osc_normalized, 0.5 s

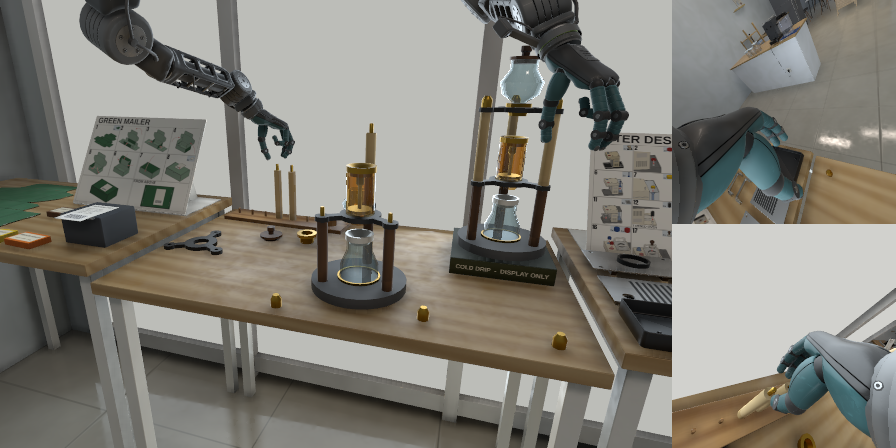R -327 120 951, 0 7 -100, 0 100 7, 34, tips 15 22 124, 24 71 126, 6 71 125, -10 40 66. L 450 327 1074, 0 -1 -100, -100 1 0, 69, tips 15 -5 125, 24 -89 126, 6 -89 125, -10 -40 66. Base. Camera 859 -290 1146, -84 44 -32, 46 89 1

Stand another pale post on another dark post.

[-0.004, 0.015, -0.316, -0.011, 0.005, 0.003, 0.60, 0.000, 0.048, 0.000, 0.000, -0.061, 0.000, 0.000, -0.056, 0.001, 0.000, 0.000, 0.000, 0.000, 0.000, 0.000, 0.000, 0.000, 0.000, -0.44, 0.000, 0.000, 0.000, 0.000, 0.000, 0.000, 0.000, 0.000, 0.000, 0.000, 0.000, 0.000, 0.000, 0.000, 0.000]
